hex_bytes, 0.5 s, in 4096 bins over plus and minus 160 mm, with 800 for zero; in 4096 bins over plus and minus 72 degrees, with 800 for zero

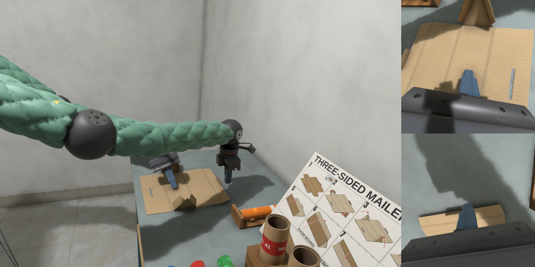R 132 559 942, 5 100 7, 30 5 -95, 0. L -76 586 931, 42 80 -43, -90 30 -32, 0. Base. Camera 602, 2 37 93, 100 -5 0

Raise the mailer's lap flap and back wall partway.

76F83191B7CC7FB809FFF80D804801800800800FFF800800800
